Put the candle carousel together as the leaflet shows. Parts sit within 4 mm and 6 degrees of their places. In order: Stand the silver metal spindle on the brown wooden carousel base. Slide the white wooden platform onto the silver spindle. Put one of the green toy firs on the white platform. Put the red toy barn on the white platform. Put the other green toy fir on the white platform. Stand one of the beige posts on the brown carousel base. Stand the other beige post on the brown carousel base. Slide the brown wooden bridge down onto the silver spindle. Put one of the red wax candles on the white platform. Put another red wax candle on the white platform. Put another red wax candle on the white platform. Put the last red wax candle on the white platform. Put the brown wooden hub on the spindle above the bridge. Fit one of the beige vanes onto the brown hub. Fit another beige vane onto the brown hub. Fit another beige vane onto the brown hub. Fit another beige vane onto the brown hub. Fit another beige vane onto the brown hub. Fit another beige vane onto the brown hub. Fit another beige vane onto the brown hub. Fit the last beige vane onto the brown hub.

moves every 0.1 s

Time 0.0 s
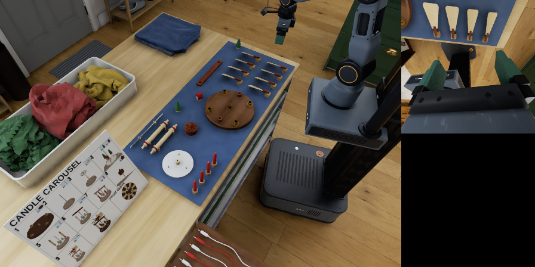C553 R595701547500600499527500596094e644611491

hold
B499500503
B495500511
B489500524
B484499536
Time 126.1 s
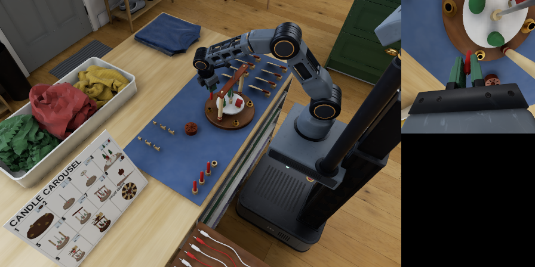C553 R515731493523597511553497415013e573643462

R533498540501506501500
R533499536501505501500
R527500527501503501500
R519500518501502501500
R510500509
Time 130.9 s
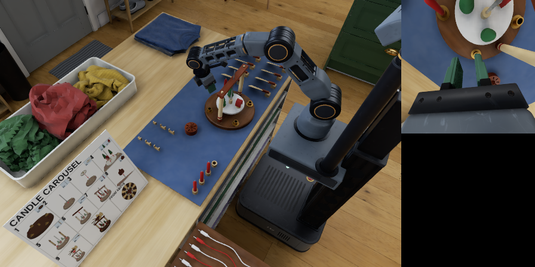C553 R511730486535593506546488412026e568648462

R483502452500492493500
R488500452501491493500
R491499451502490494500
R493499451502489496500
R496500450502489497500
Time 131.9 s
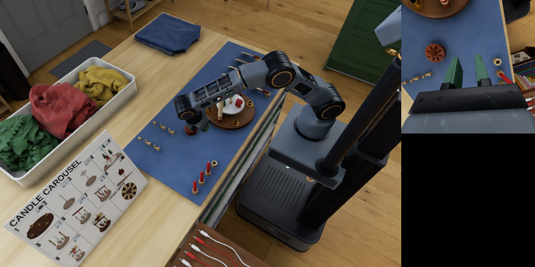C553 R504730434537590524573488432026e563652434

R502502450498493506500
R502503449497493507500
R503502449496494507500
R503502451496495508500
R503502455496495508500
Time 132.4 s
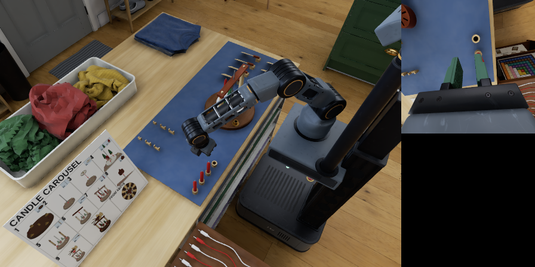C553 R505731403520595523582496443026e567651422

R503502464497496506500
R502501475498498505500
R500501487
hold
R500500500499500500500
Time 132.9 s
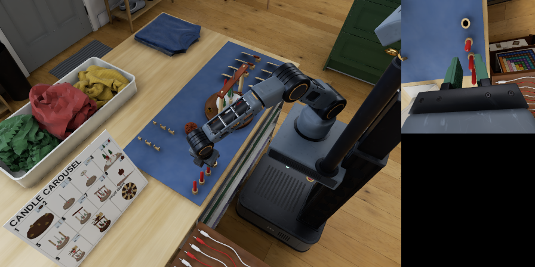C553 R506732394514597521584500445026e569651418

hold
R500501501
R501508503
R502515504
R503521505
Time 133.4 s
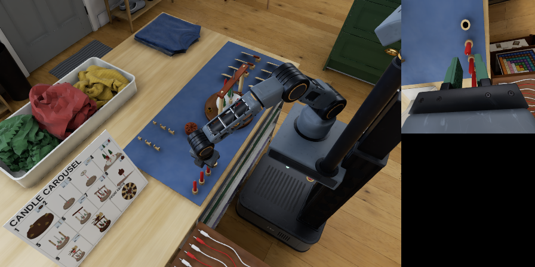C553 R506735395514597521584500445026e569651418

R503523505
R503521505
R503517505
R503514504
R501511502
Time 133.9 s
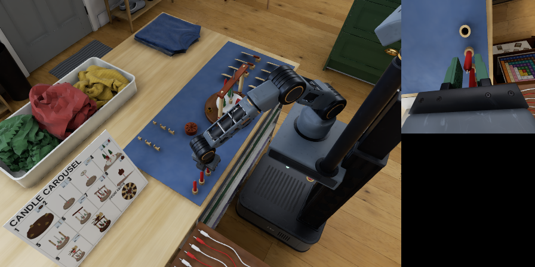C553 R508746397514597521584500445026e567654418

R500506501
hold
hold
hold
R501500500500500500474
hold
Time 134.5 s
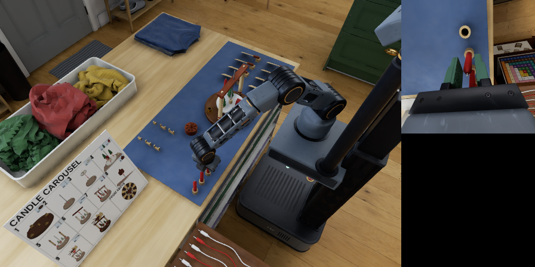C553 R508747398514597521584500445026e566654418

R500500500
hold
hold
hold
hold
hold
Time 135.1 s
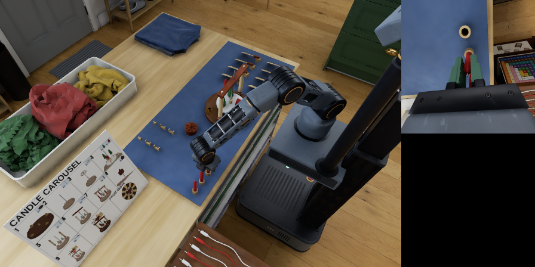C553 R508747398514597521584500445013e566654418

R500490500
R500480501
R503474505499498500500
R507474511497496500500
R514483523494493501500
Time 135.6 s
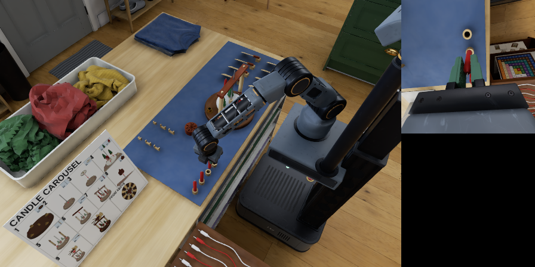C553 R510737401512598518586498449013e571648421

R521492535492489501500
R525496542492488500500
R525497543493488500500
R526498543495490500500
R526497544498491500500
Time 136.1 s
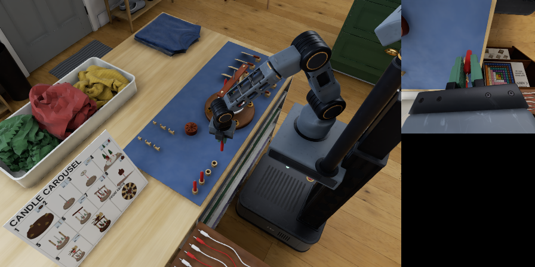C553 R524735424509599507595494469013e584634434

R526496544500492500500
R526496544502493500500
R526496545503493501500
R526496544503494501500
R526495544503494501500
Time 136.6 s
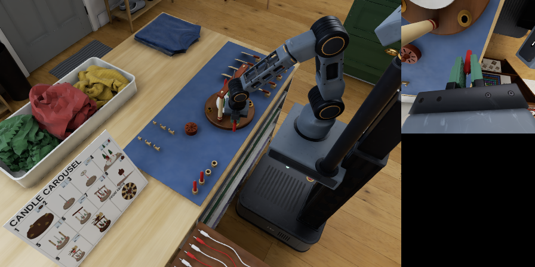C553 R539733448506599511598496482013e598627443

R526495544504494501500
R525495545505495501500
R525495545505495501500
R524496545504495501500
R524497545504495500500
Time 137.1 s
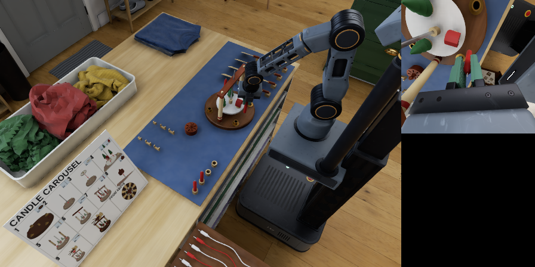C553 R552731470502599517600500492013e612624447

R523498545505496500500
R520499542505498500500
R513500535504500499500
R507502525504501499500
R503501513
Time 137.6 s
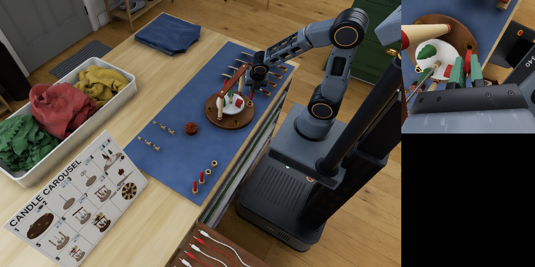C553 R562731491501597524600500495013e614624449

R501500504
hold
hold
hold
R499508500
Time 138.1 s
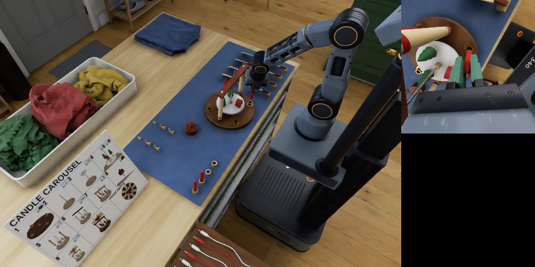C553 R562731491501597524600500495013e614624449

R499516501
R499515501
R500511500
R501508499
R500507500
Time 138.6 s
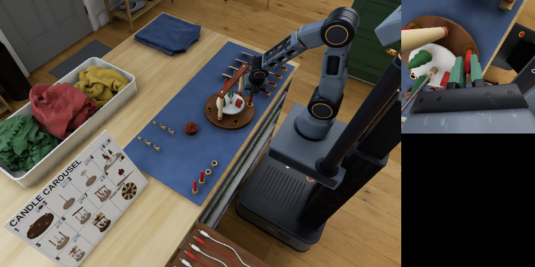C553 R562738491502597524600500495013e609625452

hold
R500501500
hold
hold
R500503500
R500506500
